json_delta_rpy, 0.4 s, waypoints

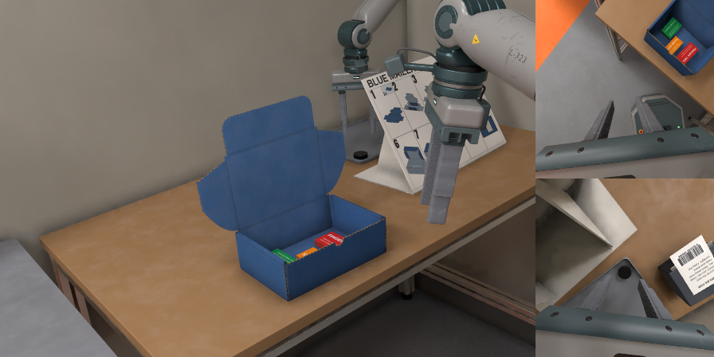R 458 -513 867, 0 0 -100, 100 -7 0, 63. L 396 288 1014, 17 0 -98, 0 -100 0, 50. Base. Camera 532 1077 1402, 11 -92 -38, -99 -8 -10

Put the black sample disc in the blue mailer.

{"right": {"position": {"x": -0.3, "y": -0.6, "z": -69.1}, "grip": 0.37}, "left": {"position": {"x": 0.0, "y": 0.1, "z": 0.0}}, "base": {"forward": 0.0, "left": 0.2, "turn_left": 0.0}}
